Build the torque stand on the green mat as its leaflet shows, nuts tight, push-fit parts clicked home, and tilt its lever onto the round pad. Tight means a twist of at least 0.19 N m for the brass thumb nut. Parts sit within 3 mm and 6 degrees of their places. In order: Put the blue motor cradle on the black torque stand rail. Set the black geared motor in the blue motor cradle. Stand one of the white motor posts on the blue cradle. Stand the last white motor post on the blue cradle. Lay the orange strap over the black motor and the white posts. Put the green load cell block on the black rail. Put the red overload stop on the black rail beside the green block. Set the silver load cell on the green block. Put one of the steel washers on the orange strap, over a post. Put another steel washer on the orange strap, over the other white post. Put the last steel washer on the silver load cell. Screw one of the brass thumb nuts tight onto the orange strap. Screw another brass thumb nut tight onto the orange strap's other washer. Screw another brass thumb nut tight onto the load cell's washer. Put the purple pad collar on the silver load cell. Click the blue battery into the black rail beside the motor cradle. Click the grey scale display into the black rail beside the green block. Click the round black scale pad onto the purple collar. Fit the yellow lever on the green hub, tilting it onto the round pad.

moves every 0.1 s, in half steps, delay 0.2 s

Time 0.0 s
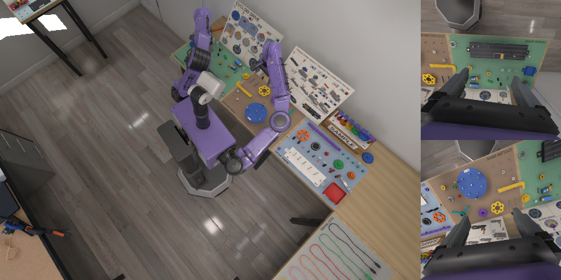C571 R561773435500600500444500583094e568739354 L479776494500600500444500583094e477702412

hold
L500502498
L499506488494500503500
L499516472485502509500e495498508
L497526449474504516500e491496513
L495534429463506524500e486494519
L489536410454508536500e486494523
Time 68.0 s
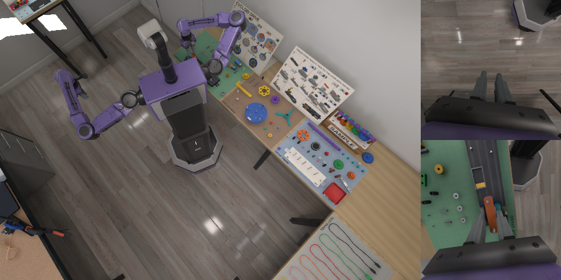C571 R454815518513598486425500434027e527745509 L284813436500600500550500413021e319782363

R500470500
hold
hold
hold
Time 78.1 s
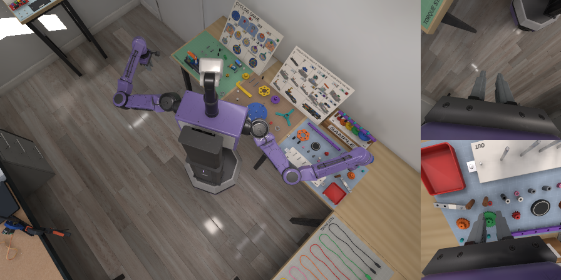C571 R668823318499600500433500575024e589791301 L387812487500600501473501404024e362780410

L588500527500550500503
L590504527500552500500
L590506529500552500500
L590506529500552498500
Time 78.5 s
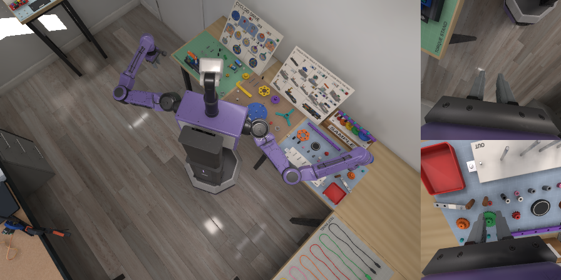C571 R668823318499600500433500575024e589791301 L401811491500600500449500414027e363776418

L590506529500552498503
L592506529500552498500
L592506527500552498500
L592506529500552498500
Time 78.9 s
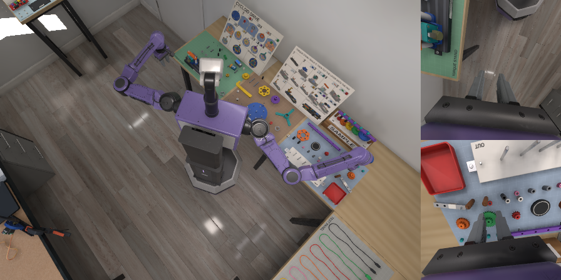C571 R668823318499600500433500575024e589791301 L415812496500600500427500432030e366768428

L590506529500554498504
L590506529502554500500
L590506529502552498500
L592506529502552498500
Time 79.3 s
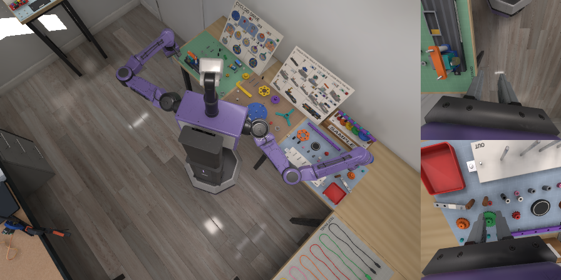C571 R668823318499600500433500575024e589791301 L429813500500600500410500456034e372761439

L592506529500552498503
L592506529500552498500
L592506529500552500500
L592506529500552498500
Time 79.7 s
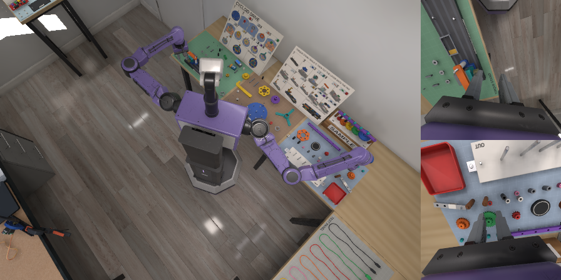C571 R668823318500600500433500575024e589791301 L443814505500600500402500483037e381755448

L592506529500554498504e567490551
L592506529502554498500e571494549
L592506529502552498500e574500548
L592506529502552498500e576500544
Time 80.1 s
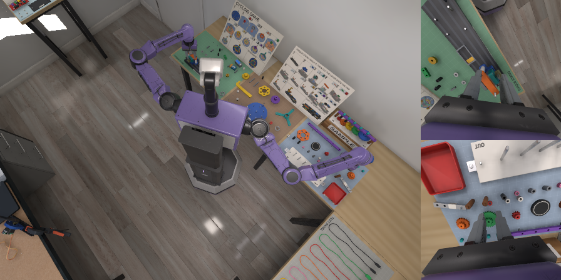C571 R668823318499600500433500575024e589791301 L458815509500600499401500512041e392752457

L592506529500552498503e580506542
L592506529500552500500e583508538
L592506529500552500500e585510535
L592506529502552498500e587514533
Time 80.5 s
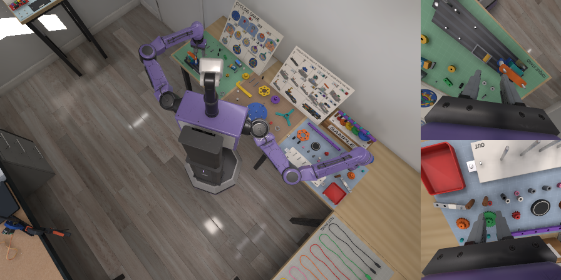C571 R668823318499600500433500575024e589791301 L472816514500600499408500539044e405752464

L592506527502554498504e588520529
L592506527502554498500
L592506527500554498500
L592506529500552498500
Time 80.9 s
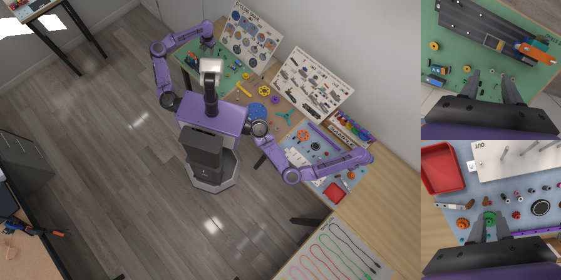C571 R668823318500600500433500575024e589791301 L488817519500600500426500567048e419755469

L592508529500552500503
L592514529502552500500
L590526529502552500500
L578558526502544498500
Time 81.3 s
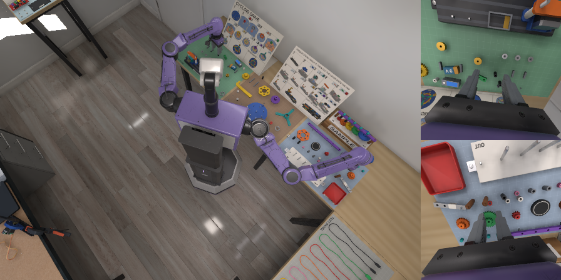C571 R668823318500600500433500575024e589791301 L502819523499600499448500585051e436758471

L562588520502536498500
Re500500500 L539598514502524498500e563564488
L521586508e541554494
L508558505
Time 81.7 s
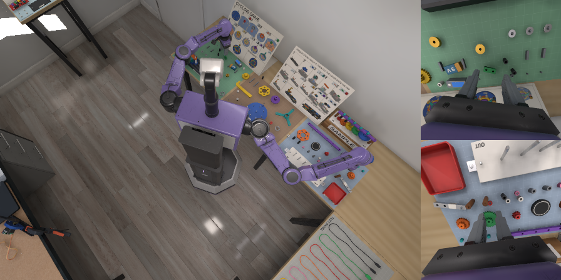C571 R668823318499600500433500575024e589791301 L512829526500600499464500593051e451766469

hold
hold
hold
L500500502500500500500
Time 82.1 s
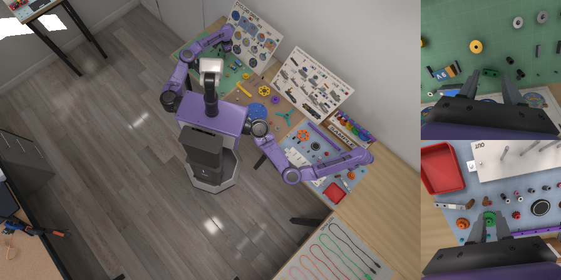C571 R668823318499600500433500575024e589791301 L513837527500600500466500594051e453770469

hold
L500500500
L500502500
L500510498
L500520498
